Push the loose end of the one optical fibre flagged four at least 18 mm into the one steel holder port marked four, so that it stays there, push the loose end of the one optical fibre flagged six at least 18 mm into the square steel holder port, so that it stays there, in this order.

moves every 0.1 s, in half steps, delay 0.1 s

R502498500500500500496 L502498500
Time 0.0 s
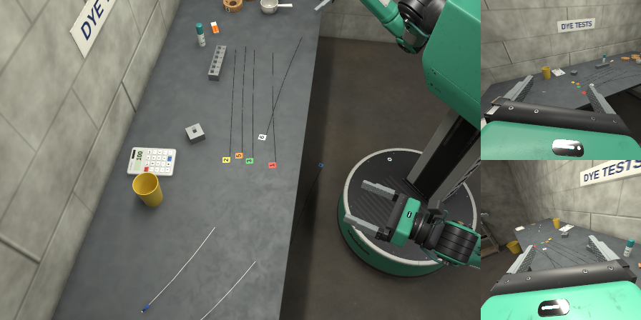C560 R538721518429507430430497571110e647773529 L555716340414506550549529582110e669777324

R498504477502498498500
R493516444507494495491
R484528406509488493500
R480534383512486490494
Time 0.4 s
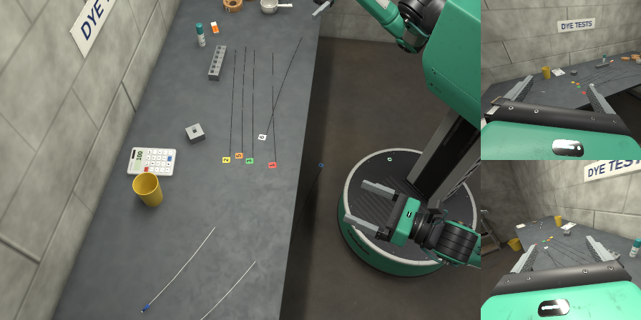C560 R537723510431511429428496569100e647773529 L555716340414507550549529582110e669777324

R480538371514484488500e472502512
R481540365514484488493
R480540367514484488500
R482540368516484488493
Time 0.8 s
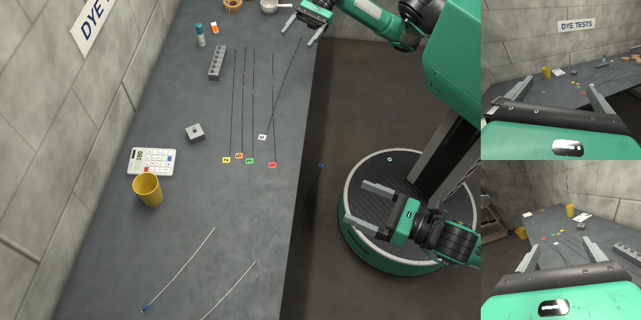C560 R532732483440523423420496560087e641774531 L555716340414507550549529582110e669777324

R483542366516482488500
R484540370516484488493e397504512
R484542368516482486500e383506500
R486542368516482486493
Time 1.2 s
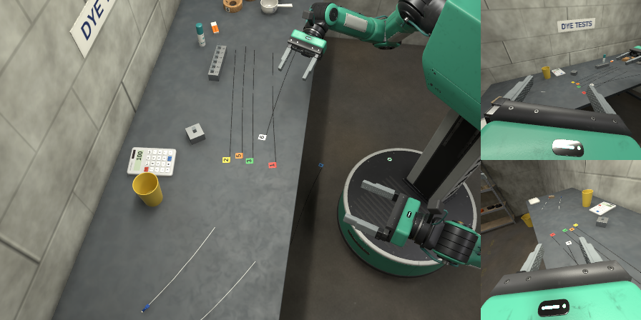C560 R528741455452536420413497550073e624774535 L555716340414507550549529582110e669777324

R502546371516484488500
R526550376518484491495e416520454
R551554384517484493500e464550405
R568558391515486492494e517576355
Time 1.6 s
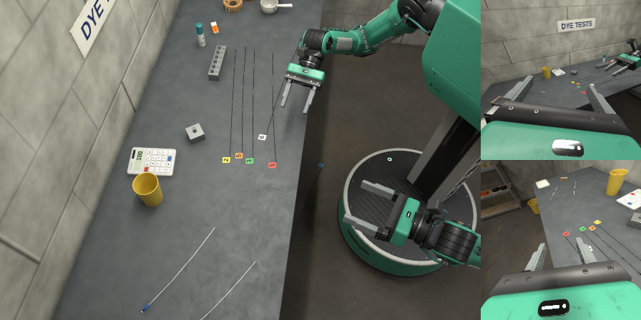C560 R531753426467550420407499538061e602779524 L555716340414507550549529582110e669777324

R580558393513486494500e560578327
R583558398515486496494e574556340
R585558400515486496500e569532371
R584560402515486494493e568518393
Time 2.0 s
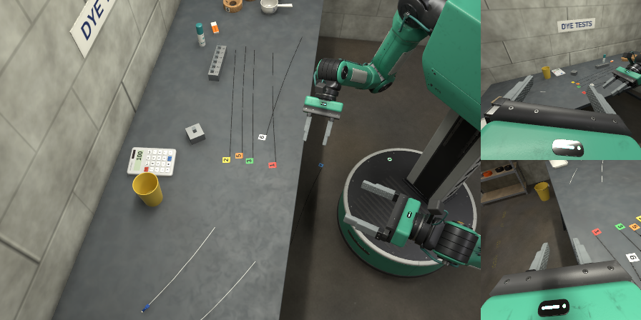C560 R545764407475558423405499530049e613790499 L555716340414507550549529582110e669777324

R582562406515486494500e565508409
R581564408515486494496
R569582424515488494500
R549608447515492496500
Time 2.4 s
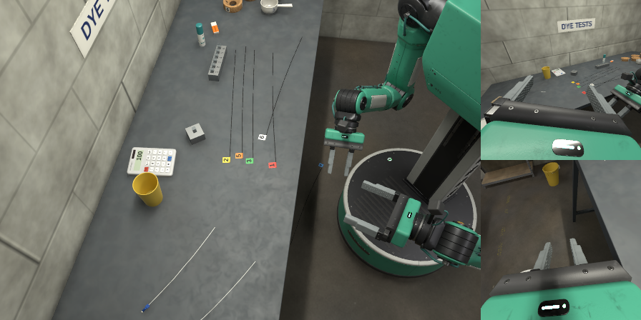C560 R563780386485568428402500520038e629792479 L556716340414507550549529582110e669777324

R526630474515498496500e533494519
R511638496513500496496e524494530
R501642508512502498500e518496529
R498642512512504498497e513498520
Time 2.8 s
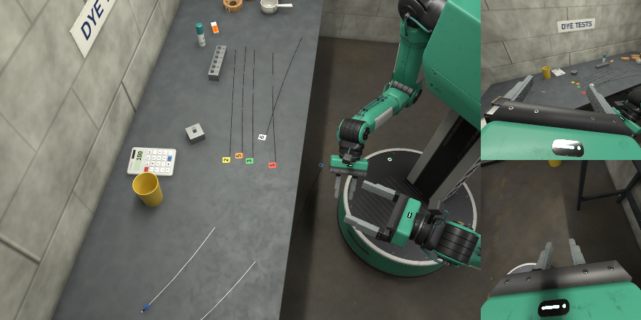C560 R567805382488575435402500518034e634791482 L556716340414507550549529582110e669777324

R498640514512504498500e504498513
R494640515513504496500e495500503
R484638524519504495500e483502495
R472634536523504496497e470506487
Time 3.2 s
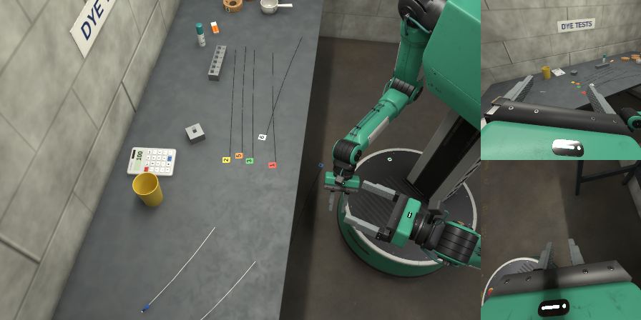C560 R566835384488581443402501521031e636791485 L556716340414507550549529582110e669777324

R458624550529506494500e456508483
R448618563534508491500e445508479 L502498502
R440610570536508490500e433506473
R439608575538508488497e428502470
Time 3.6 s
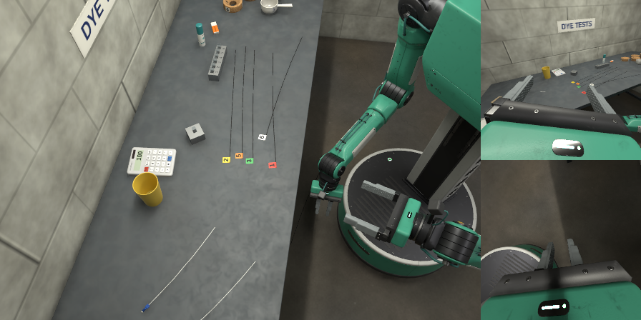C560 R556861395491592462403501525028e627792482 L556716340414507550549529582110e669777324

R439604579540508490500e422500467
R438602583542510488500e413496460
R448584571536508491500e421494461
R461560555527506494500
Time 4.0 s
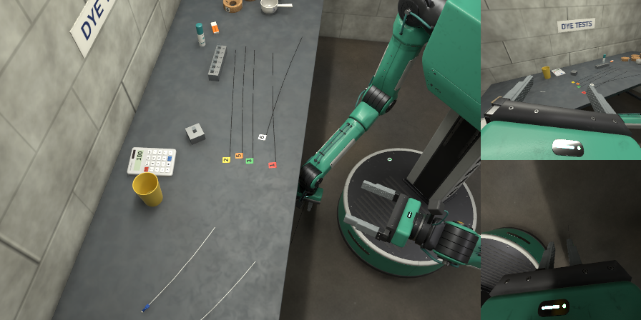C560 R543883411498599490405501532025e611792475 L556716340414507550549529582110e669777324

R479534533517504497500
R490510515
hold
R502498500
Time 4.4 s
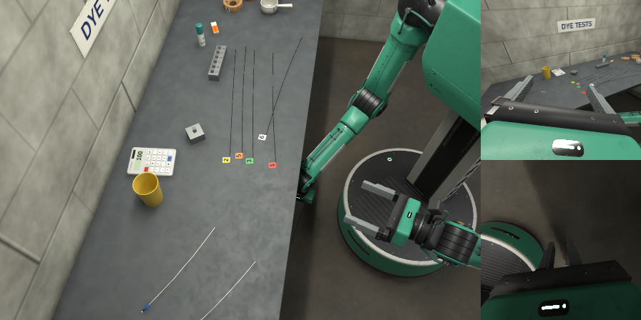C560 R539889417500600500406500534025e602791470 L556716340414507550549529582110e669777324

hold
hold
hold
R500502502 L502502502
R500508502e496510499 L502508502e498510500
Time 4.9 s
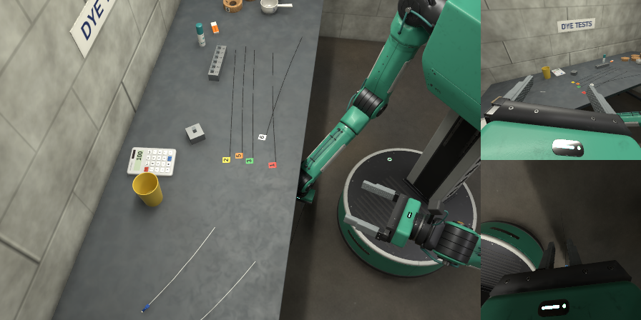C560 R539889417500600500406500534025e602791470 L556716340414507550549529582110e669777324

R500516500e496520499 L502516502e498520500
R502524500e498528500 L502524500e496528499
R502528500e498532498 L502528500e498532500
R502536502e498538498 L502536502e498538500
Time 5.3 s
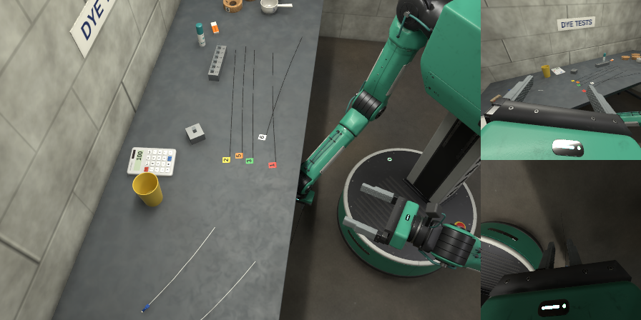C560 R539894417500600500406500534025e602795471 L556721340414507550549529582110e669781324

R500542500e497540495 L502542502e500542500
R500548500e493542493 L502548502e504544503
R500552500e493540493 L502552502e506546503
R502546500e495542495 L502546502e502544502
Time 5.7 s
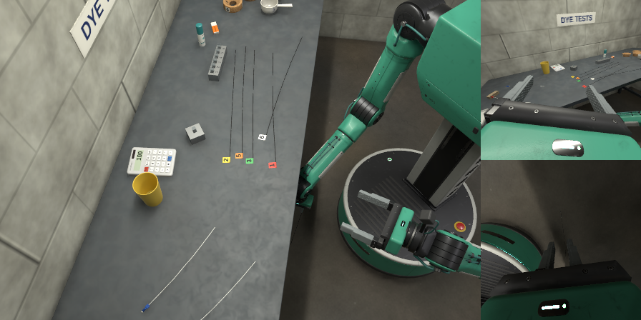C560 R539903417500600500406500534025e602803470 L556730340414507550549529582110e670789324

R502540500e496542497 L502542500e500542500
R500540502e498542498 L502540500e498542500
R500542502e496542497 L502540502e498542500
R500538500e498542498 L500536502e496542499
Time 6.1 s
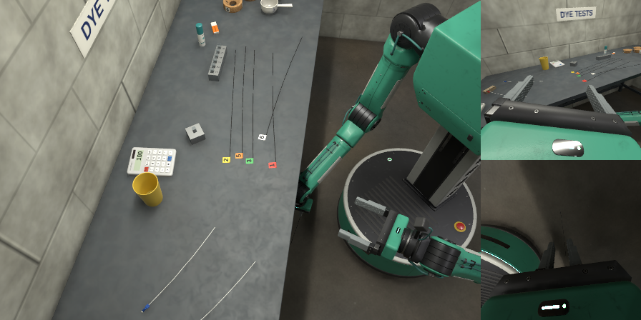C560 R539913417500600500406500534025e602811470 L556740340414507550549529582110e670799324

R500538500e498542498 L500540502e498542500
R502542500e496542497 L502542500e500542500
R502542500e496540497 L502540502e500542500
R500538502e498542498 L502538502e498542500
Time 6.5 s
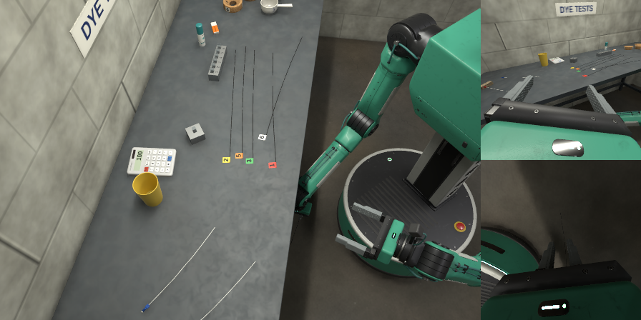C560 R539923417500600500406500534025e601822470 L556750340414507550549529582110e670810324

R500536502e498542498 L502538502e498542500
R502538500e498542500 L502538500e498542500
R502540500e498542498 L502538500e498540500
R500540500e498542498 L502538502e498540498
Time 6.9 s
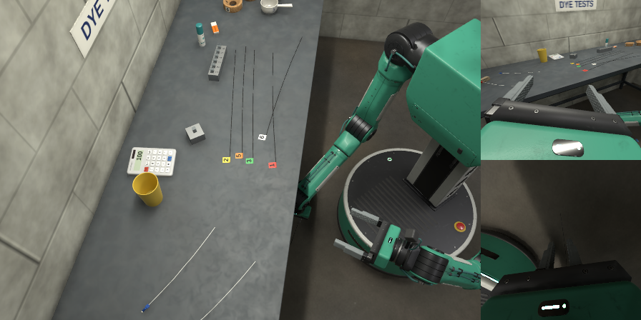C560 R539931417500600500406500534025e602831470 L556758340414506550549529582110e670818324

R500542500e496542497 L502542502e500542500
R500542500e496542497 L502542502e500542500
R500540502e498542498 L500542500e498542500
R500540500e498542498 L500540500e498542500
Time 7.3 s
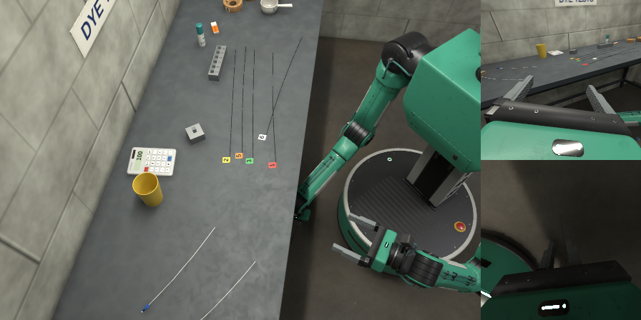C560 R539939417500600500406500534025e602838470 L556766340414507550549529582110e670825324

R500538500e498542500 L502538502e498542500
R502542500e496542497 L502542502e500544500
R502542502e498542498 L502542502e500544500
R500540500e498542498 L502538500e498542500
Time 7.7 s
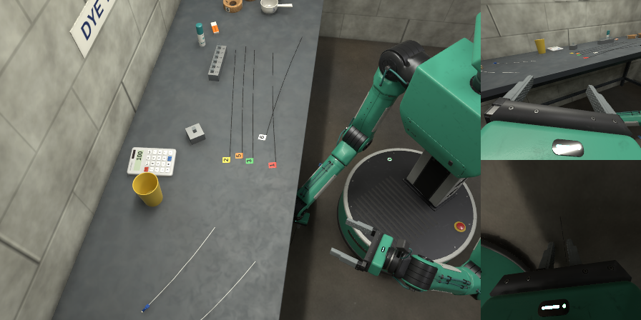C560 R539948417500600500406500534025e602847470 L556775340414507550549529582110e670834324

R500540500e496542497 L502540502e498544500
R500540500e498542498 L500540502e498542500
R500540500e498542498 L500540502e500542500
R500542500e498542498 L502540500e500542500
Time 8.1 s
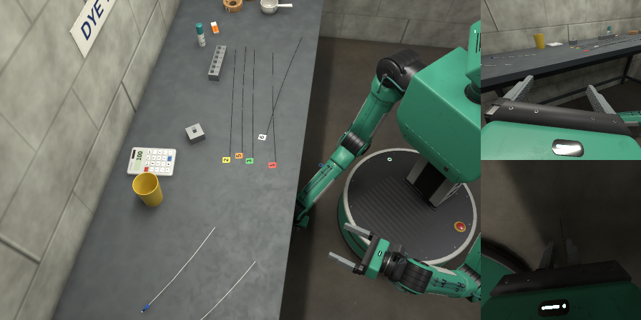C560 R539958417500600500406500534025e602858470 L556784340414506550549529582110e670845324

R500542500e496542497 L502542500e500544500
R500540500e498542500 L502540500e500542500
R500540500e498542500 L502542502e500542500
R502538502e500542500 L502538502e498542500
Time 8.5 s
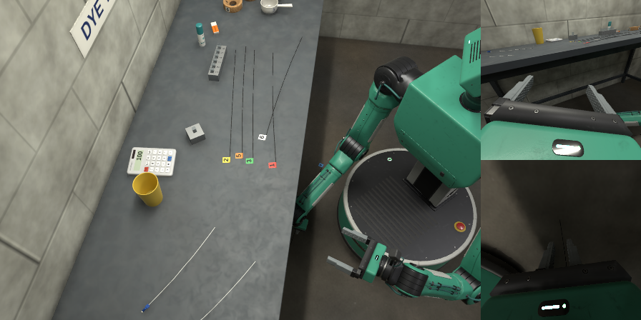C560 R539965417500600500406500534025e601864470 L556792340414507550549529582110e670851324

R502538502e500542500 L500538502e498540500
R500540500e498542498 L500538500e498542500
R500542500e496542497 L502542500e500544500
R500540500e498542498 L502540500e500542500
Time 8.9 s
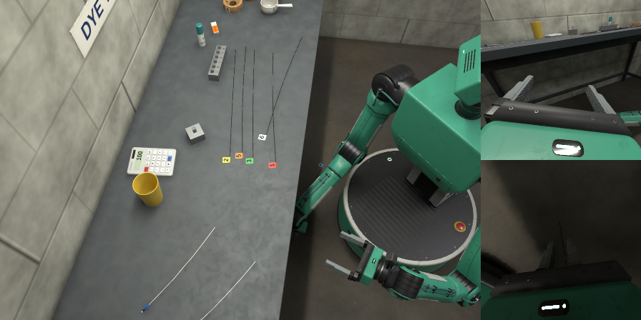C560 R539974417500600500406500534025e602873470 L556801340414507550549529582110e670860324

R500538500e498542500 L502538502e498542500
R500532500e502542502 L500532502e494540497
R500526500e503542505 L502526502e493536495
R500520500e502530502 L502520502e495526495
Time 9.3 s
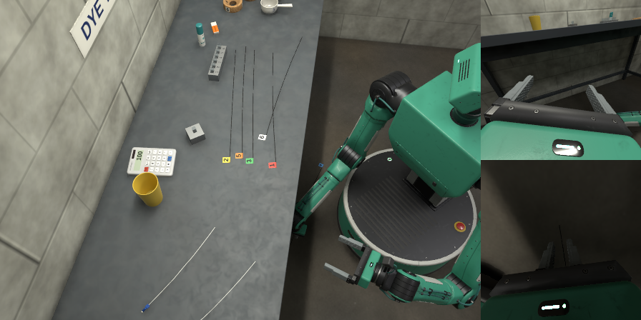C560 R539982417500600500406500534025e602882470 L556809340414506550549529582110e669869324

R500514500e498516498 L502512500e498516500
Re496504497 Le500506502
hold
L500500502
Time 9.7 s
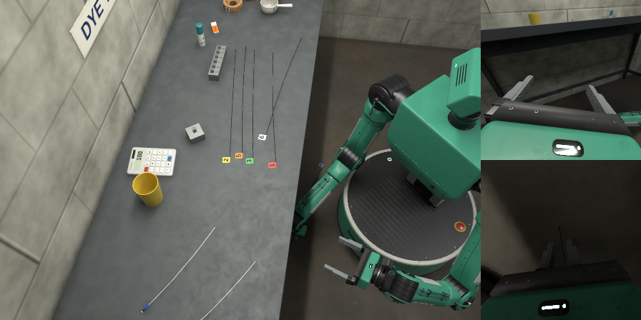C560 R539984417500600500406500534025e602886471 L556811340414507550549529582110e669872324

hold
hold
R502512502500500500487
R503524507
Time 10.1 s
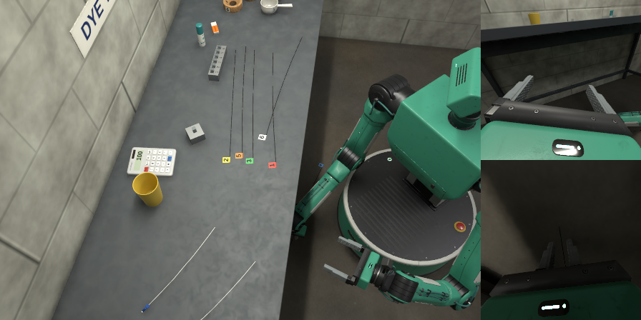C560 R539984417500600500406500534023e602886471 L556811340414507550549529582110e669872324

R503528509500502500500
R503528509500504500500
R501528506
R501528506500502500500
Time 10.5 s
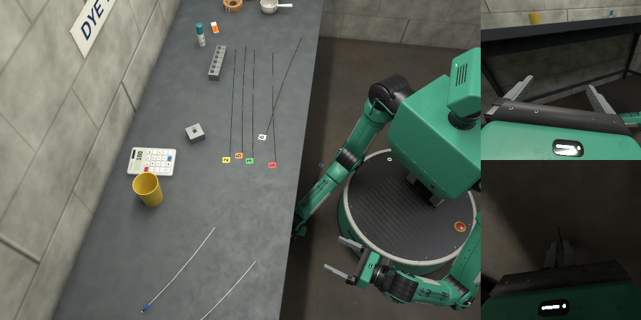C560 R540991419500600500406500535012e601886469 L556811340414507550549529582110e669872324

R501522504
R502516502
R500512500
R500512500
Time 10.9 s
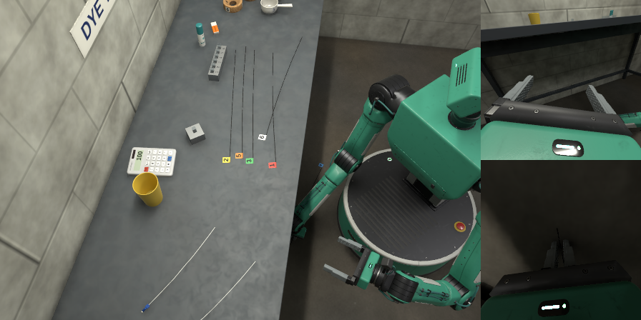C560 R540995419500600500407500536011e598885466 L556811340414507550549529582110e669872324

R500514500
hold
hold
hold
R500508500500500500497
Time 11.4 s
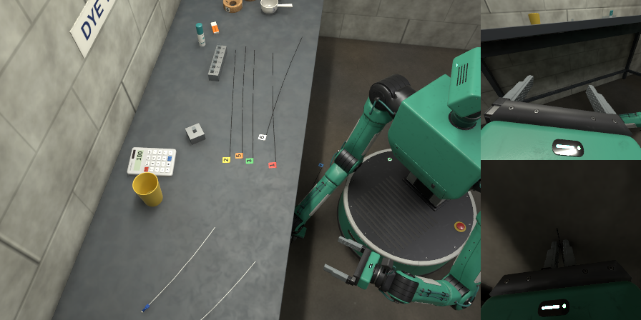C560 R540995419500600500407500536011e598885466 L556811340414506550549529582110e669872324

R500504500
R502504500500500500497
hold
hold
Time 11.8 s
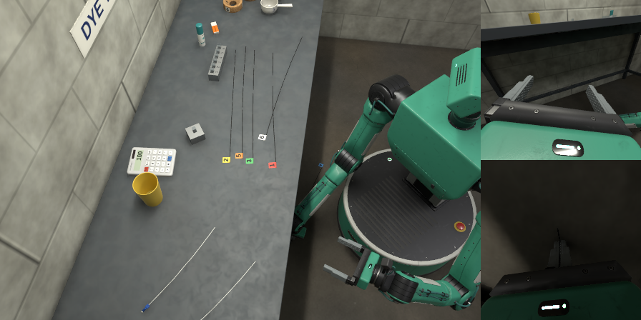C560 R540995419499600500407499536001e599885467 L556811340414507550549529582110e669873324

hold
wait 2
R502478498498500500500
R505452497
R511426492491498503500
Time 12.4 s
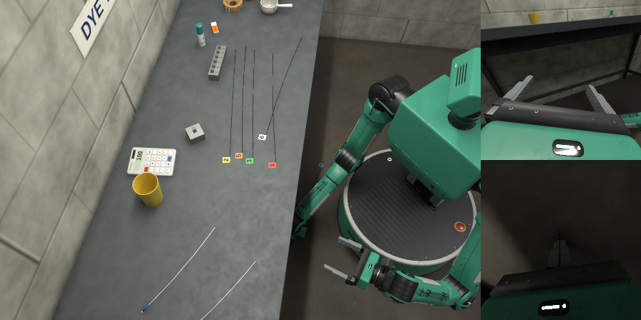C560 R540992419500600500407500536001e600885467 L556811340414507550549529582110e669872324

R523414485485496504500e558510556
R535410481479496507500e565508561
R541414474474494508500e566504555
R545416471472494508500e565500547
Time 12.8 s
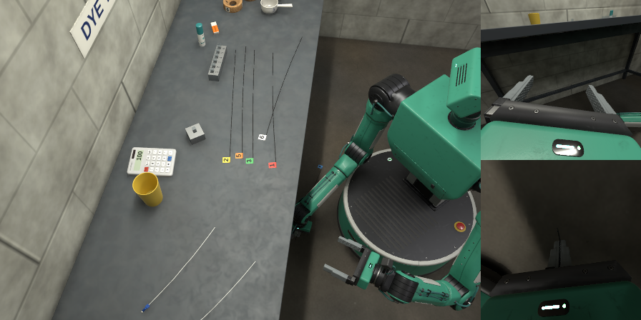C560 R545975416496599489406500534001e611887478 L556811340414506550549529582110e669872324

R545414471472492508500
R545414473472494508500
R545414471472494508500
R545414471472494508500e551490538
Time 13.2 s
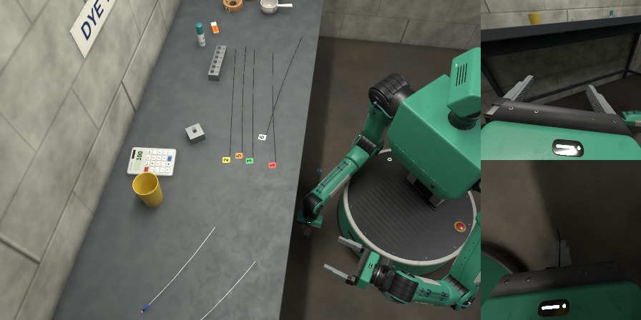C560 R554958410491595470404500529001e625887487 L556811340414506550549529582110e669872324

R545416473472492508500e544490539
R536432479479494507500e536490530
R525452486485496506500
R511474492491498503500
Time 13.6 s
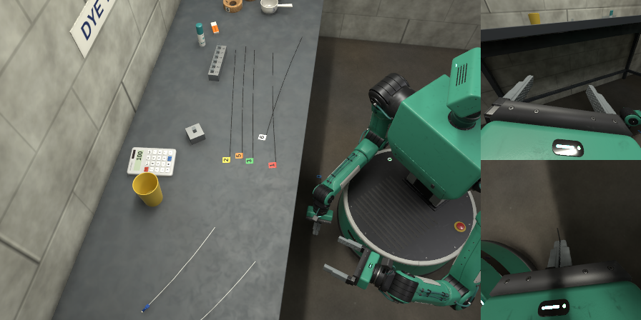C560 R562943405488588454403500525001e635885495 L556811340414506550549529582110e669873324

R505490497
hold
hold
hold
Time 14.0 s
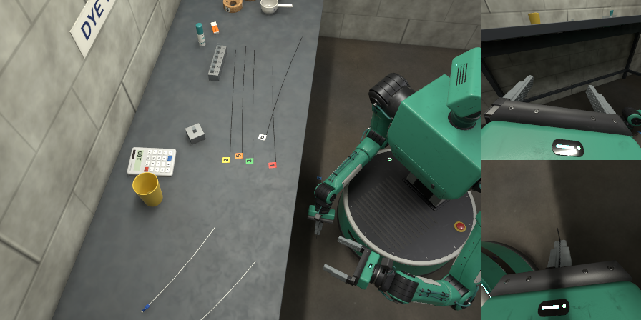C560 R563941405488587452403500524001e636884496 L556811340414507550549529582110e669872324

hold
R500494500 L502494500
R500488500e498488502 L502486500e500488498
R500480500e498478502 L502478500e502478500
R500472500e498470500 L502472502e502472500
R500466500e500468500 L500468502e500468500
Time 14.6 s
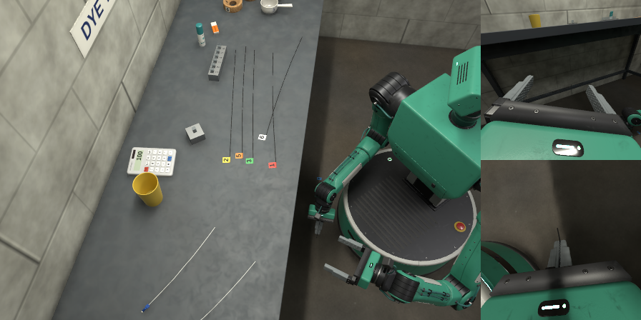C560 R563938404488587452403500524001e636882496 L556809340414507550549529582110e669870324

R500460500e500462500 L500460502e498462500
R500454502e500458500 L500452500e498456500
R500448502e500456500 L502448500e496454497
R500446500e502456500 L502446502e494454497
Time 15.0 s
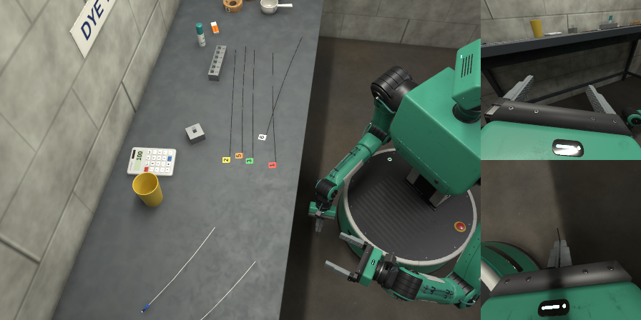C560 R563929405488587452403500524001e636872496 L556799340414506550549529582110e668860323

R502450500e500458498 L502450502e496456497
R502456500e500458500 L502454502e498456500
R500458500e500458500 L502458500e500458500
R500458500e498458500 L500456500e500458500
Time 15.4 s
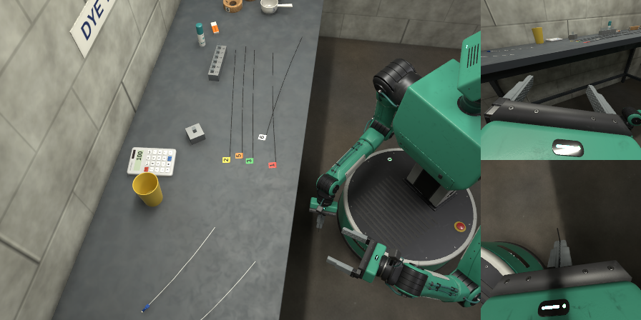C560 R563920405488587452403500524001e636866496 L556791340414507550549529582110e668853323

R500456500e500456500 L500454500e500456500
R500456500e500456500 L502454502e500456500
R500454500e500456500 L502454502e500458500
R500454500e500456500 L502456502e500458502
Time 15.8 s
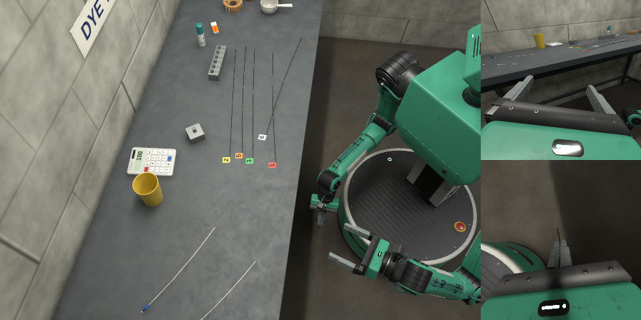C560 R563910404488587452403500524001e636854496 L556780340414507550549529582110e668842323

R502454502e500456500 L502456502e500456500
R502458502e500458500 L502456500e500458500
R500458500e500458500 L500456500e500458500
R500458500e498458498 L500458502e500458502
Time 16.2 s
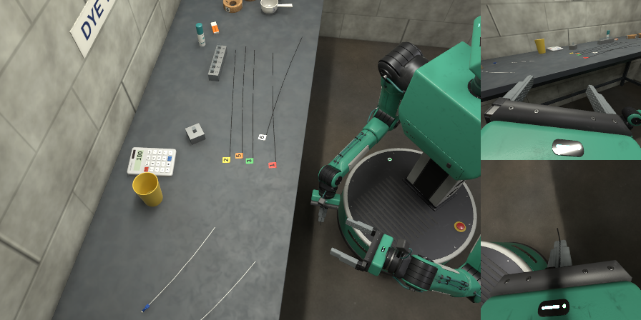C560 R563901405488587452403500524001e636845496 L556771340414507550549529582110e668833323

R500454500e498456500 L502454502e500456500
R500454500e500456500 L502454502e500456500
R502456500e500456500 L502456500e500456500
R500454500e500458500 L502454500e498456500
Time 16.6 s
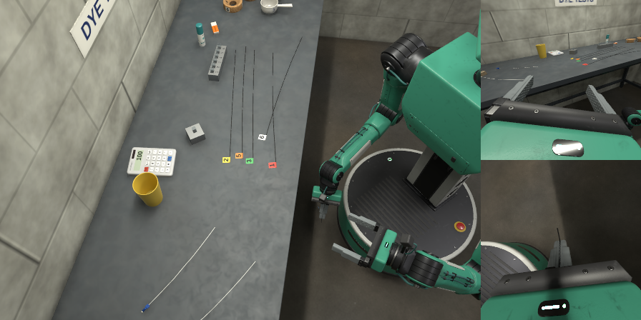C560 R563892404488587452403500524001e636836496 L556762340414507550549529582110e668824323

R500454502e500458500 L502454502e498456500
R500456502e500458500 L500454502e500458500
R502458500e500456500 L500458502e500458502
R502456500e498456500 L502454500e500456500
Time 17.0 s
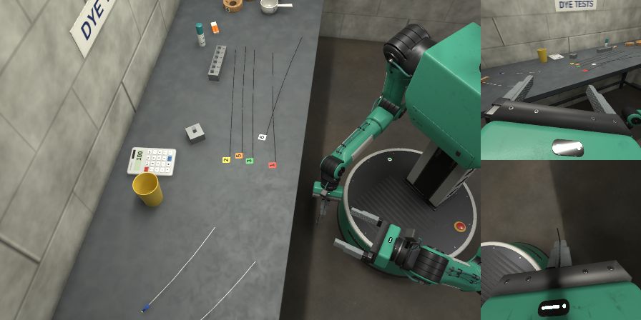C560 R563884405488587452403500524001e636829496 L556754340414507550549529582110e668817323

R500454500e498456500 L502454502e500456500
R500454500e500458500 L502454502e500456500
R500456500e500458498 L502456502e500458500
R502456502e500458500 L502454500e500456500
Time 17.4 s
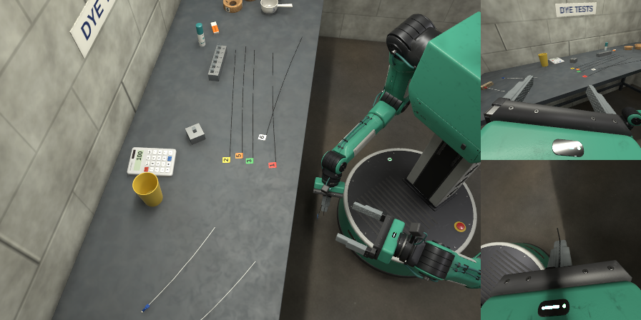C560 R563875404488587452403500524001e636820496 L556745340414507550549529582110e668808323

R502460502e500458500 L502458500e500458500
R500458500e498458500 L502458502e500458502
R500456500e498458498 L502458502e500458502
R500452500e498456500 L502452502e498456500
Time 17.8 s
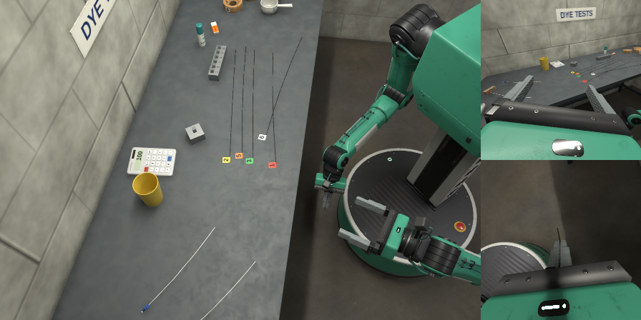C560 R563867404488587452403500524001e636812496 L556737340414507550549529582110e668799323

R502456502e500456500 L502454502e500456500
R502454500e500456500 L502452502e498454500
R502456500e498458498 L500456502e500456500
R500454500e498456498 L500454500e500456500
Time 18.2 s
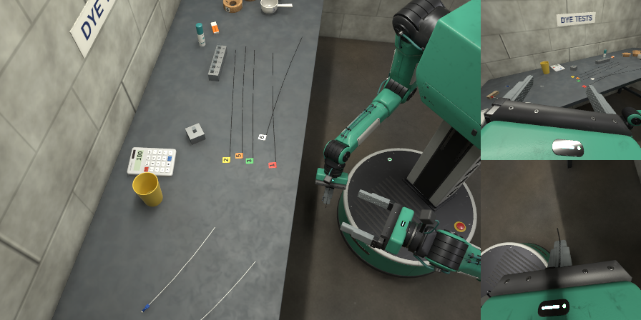C560 R563857405488587452403500524001e636802496 L556728340414507550549529582110e668790323

R500456502e498456500 L502456500e500456500
R500456502e498456500 L502454502e500456500
R502458500e498458500 L502458502e502458502
R500462500e498458498 L502462502e503460505
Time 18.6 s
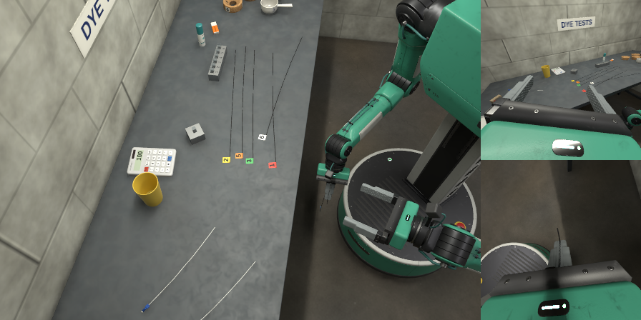C560 R563847405488587452403500524001e636791496 L556717340414507550549529582110e668778323

R500468500e498460498 L502470502e505464505
R500476502e498472500 L502476502e504474503
R502484502e498484500 L502484502e500484500
L502490500
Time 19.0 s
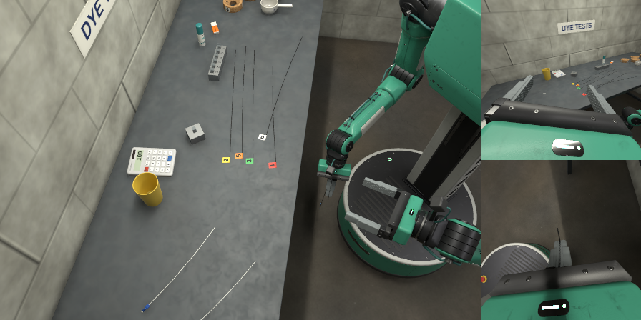C560 R563841404488587452403500524001e636785496 L556712340414507550549529582110e669773324

hold
hold
hold
R502496500 L502496502
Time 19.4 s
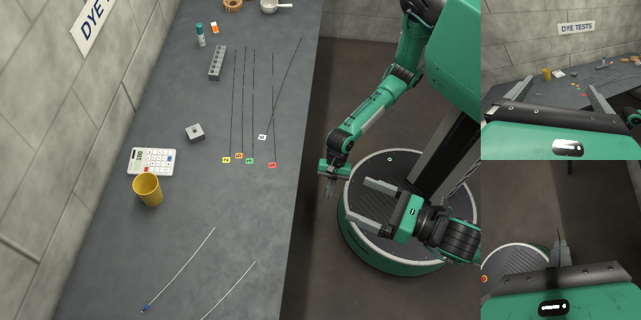C560 R563841405488587452403500524001e636784496 L556711340414507550549529582110e669773324

R502490500e498492498 L502490502e498492502
R500476500e498478500 L502476502e498478502
R500462502e498464500 L502460502e500462500
R500450502e498456500 L502450502e496454497
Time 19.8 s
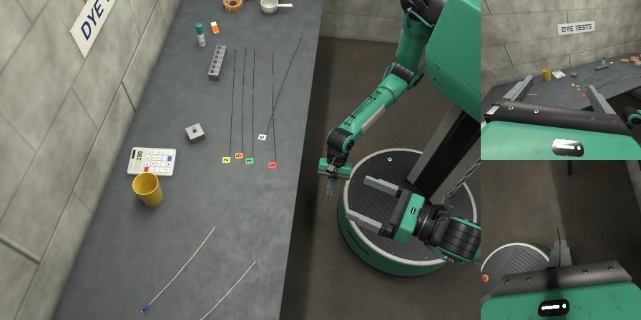C560 R563839404488587452403500524001e636783496 L556709340414507550549529582110e669771324

R502444500e500456498 L502444502e495452495
R502446500e500456498 L502444502e493452495
R502452500e500458498 L502452502e496456497
R500456502e498458500 L502458502e500458500
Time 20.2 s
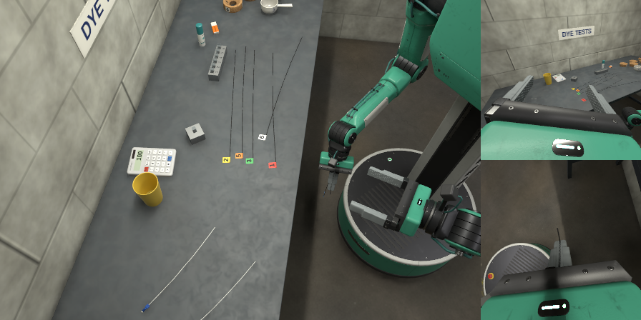C560 R563828404488587452403500524001e637773496 L556698340414507550549529582110e668761323

R500458502e498458500 L502458502e502458502
R500458502e498458500 L502456502e500458502
R502456500e498458498 L502454500e498458500
R502456500e498458498 L502456500e500456500
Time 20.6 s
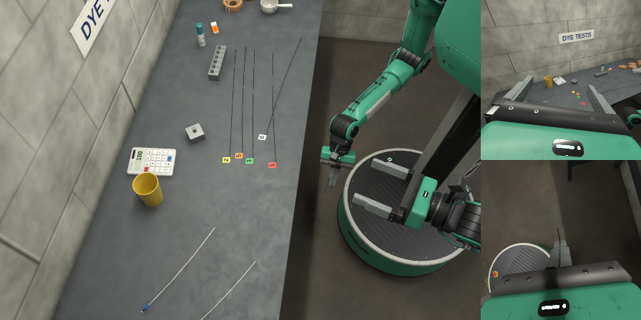C560 R563820405488587452403500524001e636764496 L556690340414507550549529582110e668752323

R502458500e498456500 L502460502e502458500
R502468502e496458499 L502468502e505462505
R500482502e496472499 L502480502e503476505
hold
